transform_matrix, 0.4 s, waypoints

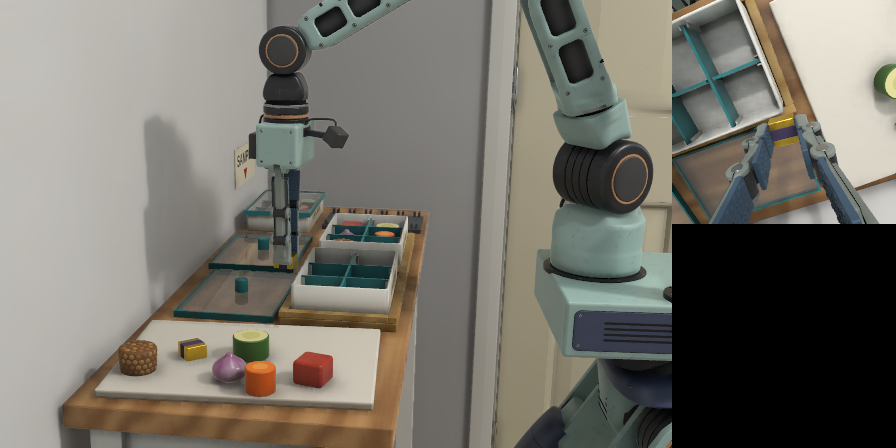R 487 71 116, 0 1 -100, 17 99 1, 27. Base. Camera 333 1314 459, 6 -97 -24, -100 -7 1
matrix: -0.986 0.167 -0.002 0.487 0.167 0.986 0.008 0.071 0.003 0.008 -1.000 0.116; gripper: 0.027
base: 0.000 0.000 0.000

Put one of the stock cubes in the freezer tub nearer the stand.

matrix: -0.993 0.120 0.000 0.422 0.120 0.993 0.005 -0.066 0.001 0.005 -1.000 0.113; gripper: 0.022
